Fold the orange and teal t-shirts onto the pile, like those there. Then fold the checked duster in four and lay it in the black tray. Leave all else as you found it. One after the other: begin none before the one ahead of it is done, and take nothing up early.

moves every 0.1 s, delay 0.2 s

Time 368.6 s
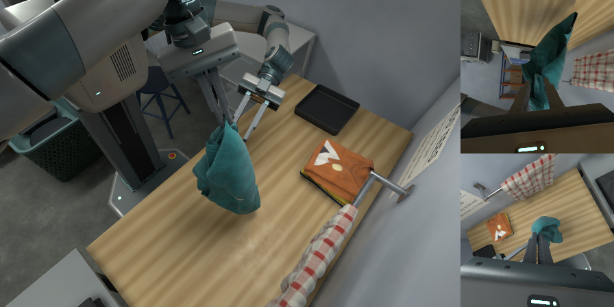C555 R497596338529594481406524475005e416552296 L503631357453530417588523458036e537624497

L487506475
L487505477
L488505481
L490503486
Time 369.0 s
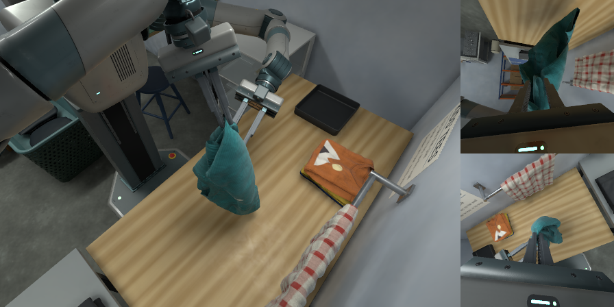C555 R497596338529594481406524475005e416552296 L501633351453530417588523458036e538625491

L492502490500500500488
L496501494
L499501497500500500477
R498499500 L501500498
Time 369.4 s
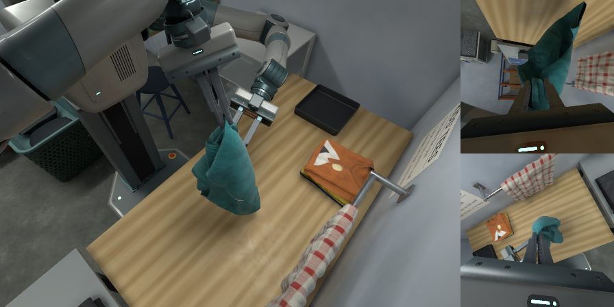C555 R497596338529594481406524475005e416552296 L498634345453530417588523458036e539627485

L502500499
hold
hold
hold
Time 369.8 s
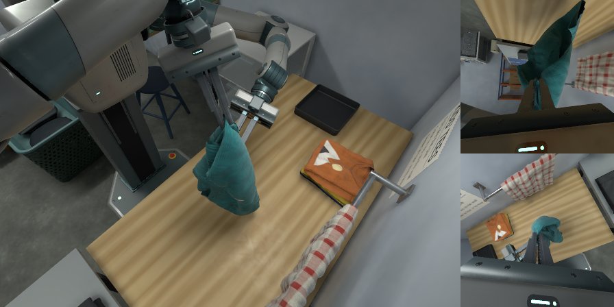C555 R497596338529594481406524475005e416552296 L498635344452530417588523458013e539627484

L498499500500500500493
L498499500500500500493
hold
hold
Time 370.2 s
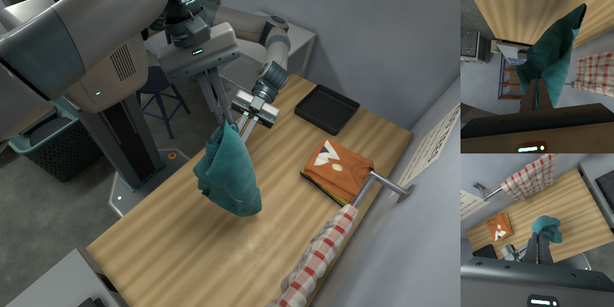C555 R497596338529594481406524475005e416552296 L498635344452530417588523458004e539628484

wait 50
R498500500500500500500 L505497506501502496500
R497501499500499500500 L511494513502505493500
R497502499500498501500 L517490520502508489500
R497503498500498501500 L519488523502510488500e503484506
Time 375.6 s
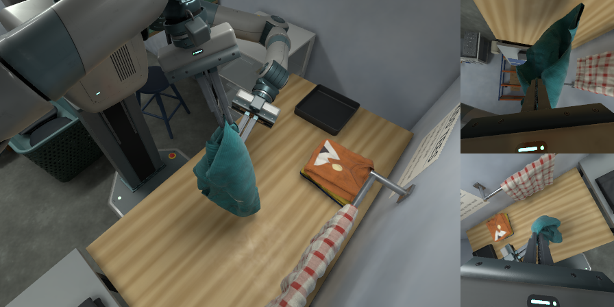C555 R497596338529594481406524475005e416552296 L499635345452531418588521457004e539627484

R497503498500498501500 L521484524503511486500
R496504498500497501500 L521480524504511484500
R495505497500496501500 L520475522505508483500
R495507497500495501500 L518471520506504482500
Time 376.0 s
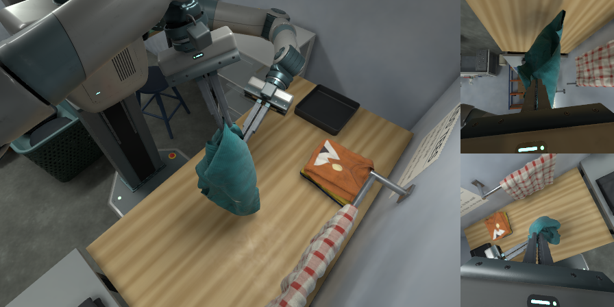C555 R497597338528594482407523473005e416553295 L507631353448540425584510447004e540622487

R495507497500495501500 L516467518507500483500
R495507497500494501500 L514465516508498483500
R495507497500495501500 L511464512507497485500
R496507497500495500500 L508465508507497487500
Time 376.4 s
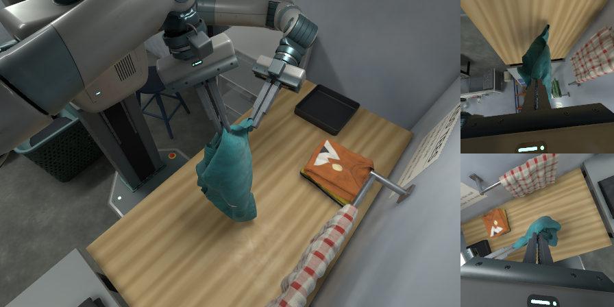C555 R496600337528594483408522467005e415555293 L514621360455555430582496443004e542612488

R496506497500496500500 L506468505505497489500
R497505498500496500500 L504471504504498491500
R497503499 L502480503503498494500
hold
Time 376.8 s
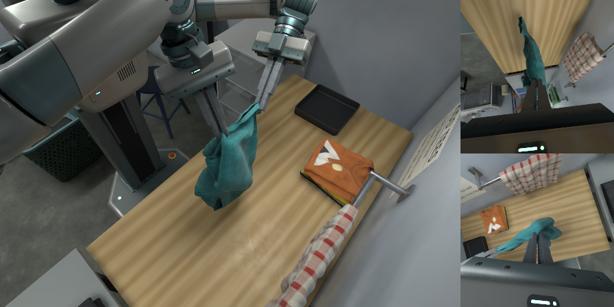C555 R495603336528595485410521462005e414557291 L517609363467567433583487446004e544601485

hold
hold
hold
R498499499500500500530
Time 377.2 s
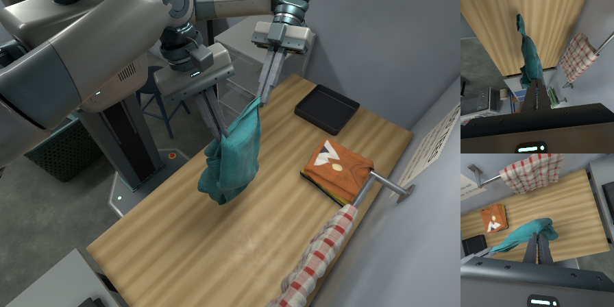C555 R495603336529595485411521460005e413558291 L518606364470569434583485447004e544597484

hold
hold
hold
hold
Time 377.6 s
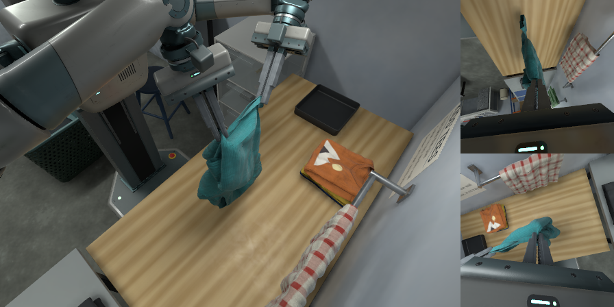C555 R495604336528595485411521460005e413558291 L518606364470569434583485447004e544597483

hold
hold
hold
R496498498500499499500 L498496499500500499500
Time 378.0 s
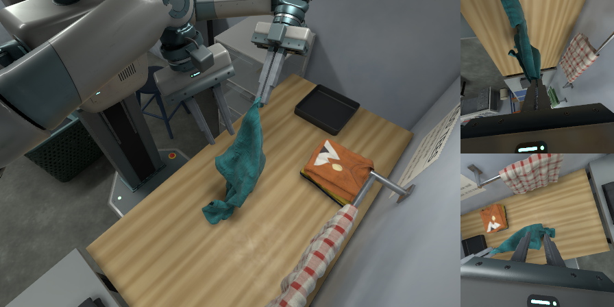C555 R495603336528595485411521460035e413558291 L518606364470569434583485447004e544597483

R491495492500495499500e497502498 L498490498501500497500e501490493
R485492486500491499500e480502487 L498484496502499495500
R480490482501489499500 L497480495502498494500
R479490481501488499500 L497479495503498493500
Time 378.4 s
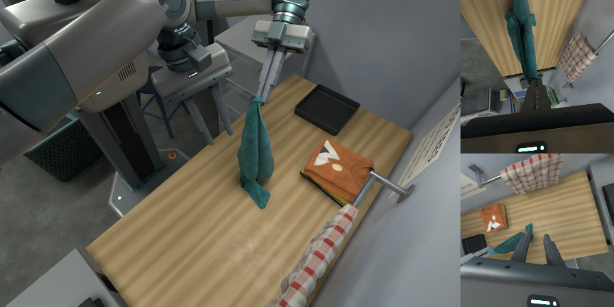C555 R493603334529595486412521458035e412558290 L518604363471570435583484446004e544596483

R479491481501488499500 L497478496503498493500
R481493482500487499500 L498478497503498493500
R481494482500486499500 L498479497503497493500
R481496482500485498500 L497479496503497492500
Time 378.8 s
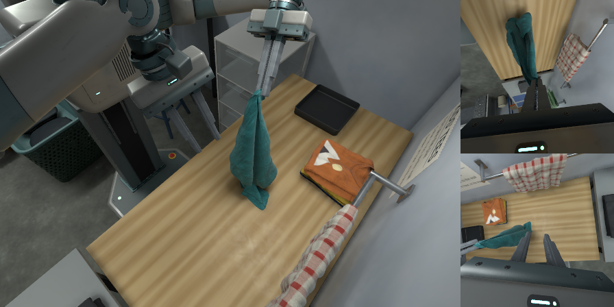C555 R487600328532594491419522446035e402560284 L517597362479574437583479448004e545589478

R481498483500485497500 L496479496503497492500
R481501483500484496500 L495479496503498493500
R481504483501484495500 L495480496503498493500
R481507483501483494503 L495480496502498493500
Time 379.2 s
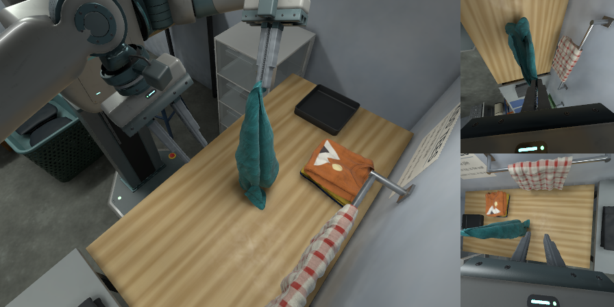C555 R481599322536593497431524432035e393564278 L517590360487578439582474450004e545582473

R481510483501482493500 L494480496502498492500
R481513483500481493500 L494479496503498492500
R482516483500480493500 L494480496503497491500
R484519485501480492500 L494481496503497491500
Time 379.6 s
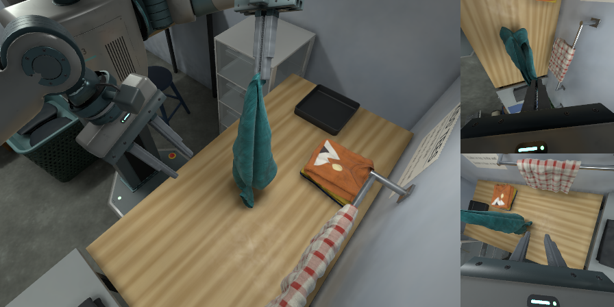C555 R474602316542591506448529419038e380572273 L516584359496581441581468451004e544575467

R487520488501479492500 L495483496503497491500
R490521493501479491503 L495484496503498491500
R494521497500479490500 L495487497503498493500
R497521499500480488500 L495489497502499494500
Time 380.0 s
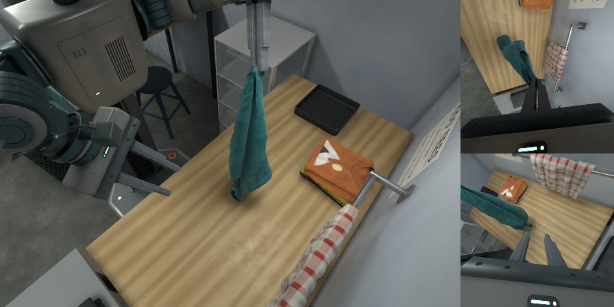C555 R469608310547586517473533410038e367583269 L514578357506583444579462452004e542566461

R498522501500481486500 L496490497501499495500
R499523502500481485500 L496492497501499495500e495488492
R498524502500482485500e474532501 L496492497501499495500
R498524502500482485503e476529502 L496493498501499496500
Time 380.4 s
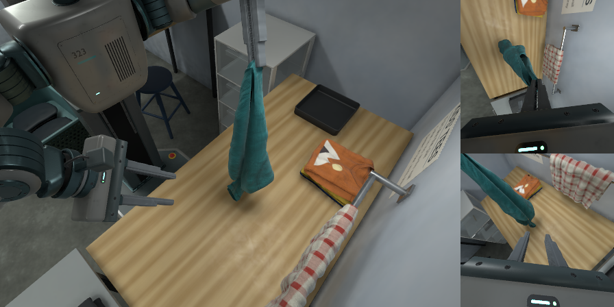C555 R468616310554579530500535406041e358594268 L513574356513583446577457452004e540561456

R498524502500483485500 L496493498501499496500
R499523502500483486500 L497494499501499496500
R499522502500483486500 L497495499501499496500
R499520503500484486500 L498496499
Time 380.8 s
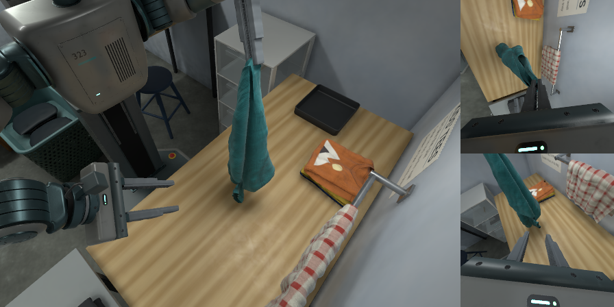C555 R468625310559569542526533409044e350605268 L511572354518583448575454452004e538557454

R499518504499486486500 L497496499500500498500
R500517504499488486503
R501515505499489486500 L498497501500500499500
R502514507499490486500 L498497501501500499500
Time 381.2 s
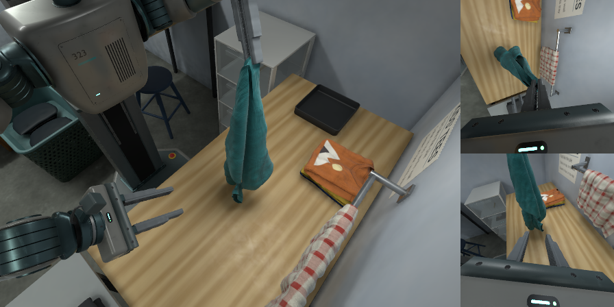C555 R468632311561559553547526416044e345614270 L511571353521583449574452452004e537555452

R503513508499491487500
R504512508499491488500 L499498500
R505511509499491489500 L499498500
R505510509499492489503
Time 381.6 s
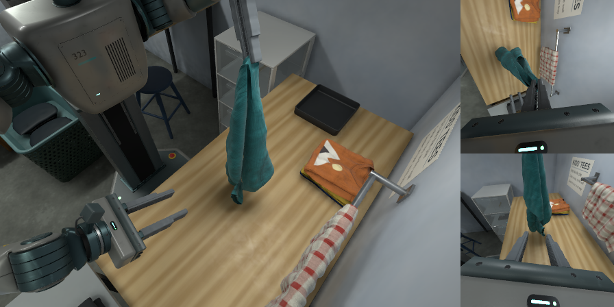C555 R468637313563550559561516422047e343622272 L510570353522583449573452452004e536553451

R505509509499493490500 L499498501
R504508508500493490500
R504508509500493490500 L498498501500500499500
R504507507500494492500
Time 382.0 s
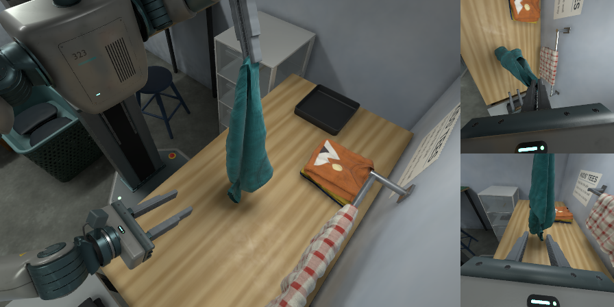C555 R470641315563543565570507428047e344629274 L510570353522583450573452452004e536553450

R502504505
R501501503
R500500502499500499500
hold
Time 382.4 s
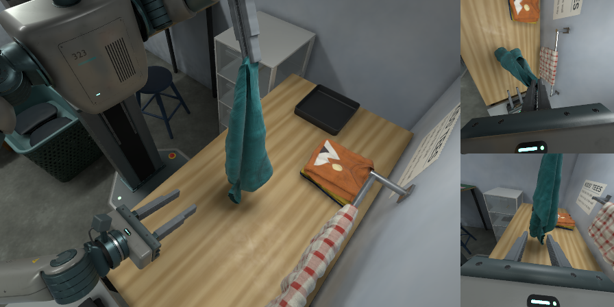C555 R472643317562537569574501433050e346634275 L510570353523583450573451452004e536553450

hold
R499499501500500500500
hold
hold
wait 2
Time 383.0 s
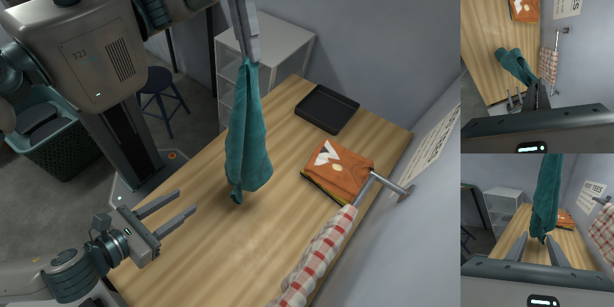C555 R472644317562537569574500433050e346635276 L510570353523583450573451452004e536553450

R501499502 L500499503
L501499503
hold
hold
hold
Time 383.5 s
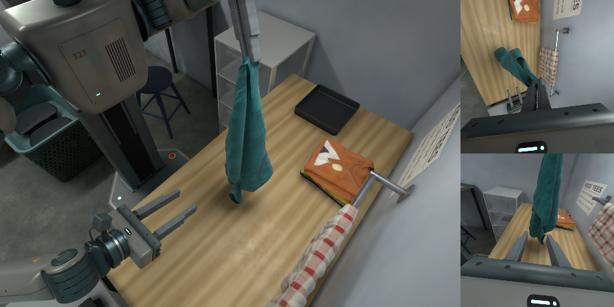C555 R472644317562537569574500433050e346635276 L510570353523583450573451452004e536553450

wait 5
L499499502
hold
hold
hold
hold
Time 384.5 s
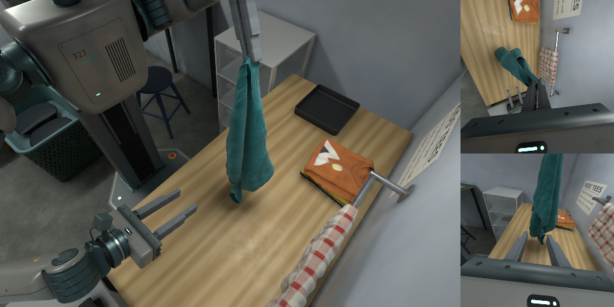C555 R472644317562537569574500433050e346635276 L510570353523583450573451452004e536553450

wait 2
R501499502 L500499501501503499500
R502499502 L500499501502506497500
R504499502 L500499501503509496500
R504499501 L499499502503510495500
R504499501 L499499502503511494500
